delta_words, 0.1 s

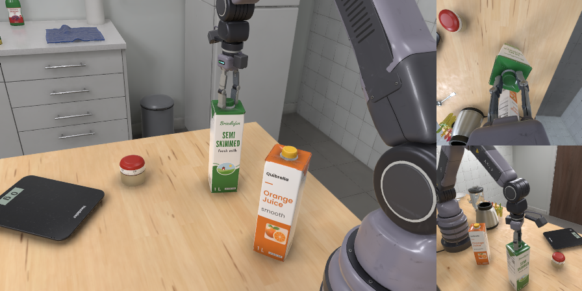R 40 323 755, 0 100 0, 73 0 68, 26. Camera 1461, 3 51 86, 100 -5 0

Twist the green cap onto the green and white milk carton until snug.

R right 1 down 10 near 2 tipnear 1 close 25
